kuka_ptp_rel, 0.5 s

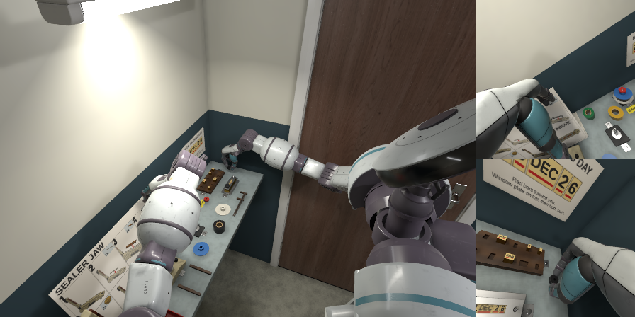R joints 22 46 2 81 35 -64 16, 673 -668 905, 1 -1 -100, 93 -37 1, 7, tips 21 39 153, 23 78 154, 9 54 86. L joints 84 20 -76 102 44 -93 74, 687 -95 1151, 0 0 -100, -100 0 0, 119, tips 21 13 152, 30 -130 154, 6 -130 154. Torso joints 568. Base. Camera 224 475 1884, 26 -75 -60, -94 -34 1

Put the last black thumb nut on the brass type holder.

R: PTP_REL {A1 -3.99, A2 2.31, A3 2.17, A4 8.74, A5 4.15, A6 -3.82, A7 -0.93}
R: GRIP(0.0)
R: SET_middle({middle_x 0.1, middle_y 0.7, middle_z -5.2})
L: PTP_REL {A1 0.03, A2 0.01, A3 0.01, A4 0.11, A5 -0.01, A6 -0.07, A7 0.05}
